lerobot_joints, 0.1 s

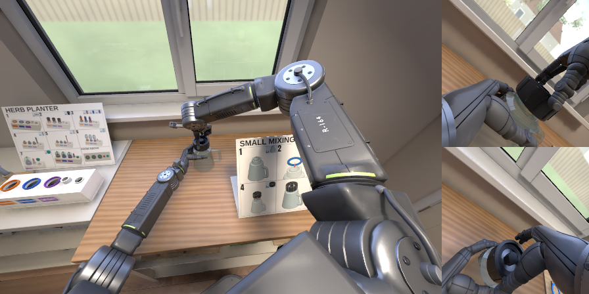R joints 112 33 -126 94 69 -71 103, 603 -210 958, -1 1 -100, 80 -60 -1, 81, tips 13 -10 103, 20 90 104, 5 90 105, -8 33 55, -18 33 50. L joints 43 -5 -53 52 131 -11 -14, 604 -206 895, -2 -100 -7, -100 2 0, 80, tips 14 10 103, 18 -82 105, 4 -84 106, -10 -86 103, -23 -88 85. Torso joints 699. Base. Head -29 43. Camera 127 -42 1375, 64 -36 -68, -49 -87 0
{"right_j1.pos": 112.1, "right_j2.pos": 33.1, "right_j3.pos": -125.5, "right_j4.pos": 94.3, "right_j5.pos": 69.3, "right_j6.pos": -70.7, "right_j7.pos": 103.3, "right_grip.pos": 100, "right_thumb_x.pos": 12.5, "right_thumb_y.pos": -10.2, "right_thumb_z.pos": 103.3, "right_index_x.pos": 20.0, "right_index_y.pos": 89.6, "right_index_z.pos": 104.0, "right_middle_x.pos": 5.0, "right_middle_y.pos": 89.6, "right_middle_z.pos": 105.2, "right_ring_x.pos": -8.3, "right_ring_y.pos": 33.5, "right_ring_z.pos": 55.3, "right_little_x.pos": -17.9, "right_little_y.pos": 32.8, "right_little_z.pos": 50.1, "left_j1.pos": 42.8, "left_j2.pos": -5.1, "left_j3.pos": -53.3, "left_j4.pos": 51.9, "left_j5.pos": 131.5, "left_j6.pos": -11.1, "left_j7.pos": -14.4, "left_grip.pos": 99, "left_thumb_x.pos": 13.6, "left_thumb_y.pos": 9.6, "left_thumb_z.pos": 103.2, "left_index_x.pos": 17.7, "left_index_y.pos": -81.8, "left_index_z.pos": 105.2, "left_middle_x.pos": 4.1, "left_middle_y.pos": -84.1, "left_middle_z.pos": 105.8, "left_ring_x.pos": -10.2, "left_ring_y.pos": -86.2, "left_ring_z.pos": 102.8, "left_little_x.pos": -23.2, "left_little_y.pos": -88.2, "left_little_z.pos": 84.9, "t1.pos": 698.9, "forward.pos": 0.0, "left.pos": 0.0, "turn_left.pos": 0.0, "pan.pos": -29.4, "tilt.pos": 42.5}

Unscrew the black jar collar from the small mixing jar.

{"right_j1.pos": 113.9, "right_j2.pos": 20.8, "right_j3.pos": -132.5, "right_j4.pos": 82.9, "right_j5.pos": 85.4, "right_j6.pos": -80.7, "right_j7.pos": 123.8, "right_grip.pos": 100, "right_thumb_x.pos": 12.6, "right_thumb_y.pos": -10.1, "right_thumb_z.pos": 103.6, "right_index_x.pos": 19.7, "right_index_y.pos": 90.3, "right_index_z.pos": 103.9, "right_middle_x.pos": 5.0, "right_middle_y.pos": 89.8, "right_middle_z.pos": 105.1, "right_ring_x.pos": -8.3, "right_ring_y.pos": 34.0, "right_ring_z.pos": 55.1, "right_little_x.pos": -17.6, "right_little_y.pos": 32.7, "right_little_z.pos": 49.8, "left_j1.pos": 42.9, "left_j2.pos": -5.2, "left_j3.pos": -53.3, "left_j4.pos": 51.6, "left_j5.pos": 131.5, "left_j6.pos": -11.2, "left_j7.pos": -14.4, "left_grip.pos": 80, "left_thumb_x.pos": 11.5, "left_thumb_y.pos": -21.3, "left_thumb_z.pos": 104.1, "left_index_x.pos": 16.1, "left_index_y.pos": -54.7, "left_index_z.pos": 105.1, "left_middle_x.pos": 4.7, "left_middle_y.pos": -67.1, "left_middle_z.pos": 105.6, "left_ring_x.pos": -9.8, "left_ring_y.pos": -78.1, "left_ring_z.pos": 104.0, "left_little_x.pos": -23.2, "left_little_y.pos": -88.2, "left_little_z.pos": 84.9, "t1.pos": 699.0, "forward.pos": -0.1, "left.pos": -0.1, "turn_left.pos": 0.0, "pan.pos": -29.2, "tilt.pos": 42.5}
